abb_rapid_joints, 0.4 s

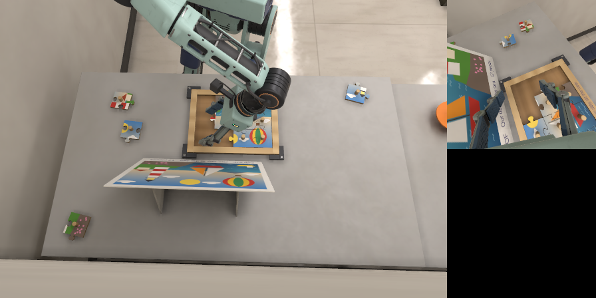R joints 10 70 67 106 -84 95 -13, 450 138 87, 13 -53 -84, -97 -23 -1, 90. Torso joints 390. Base. Camera 775 331 895, -32 -15 -94, -39 92 -1
MoveAbsJ [10.0,70.4,66.7,106.4,-84.1,95.2,-12.5], vmax, fine, tool0;
g_MoveTo 90.0;
Set_torso [389.8];
Set_base [0.0,0.0,0.0];

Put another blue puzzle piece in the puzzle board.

MoveAbsJ [25.0,67.8,64.5,107.4,-86.6,91.4,-19.9], vmax, fine, tool0;
g_MoveTo 89.8;
Set_torso [388.5];
Set_base [0.0,0.2,0.0];
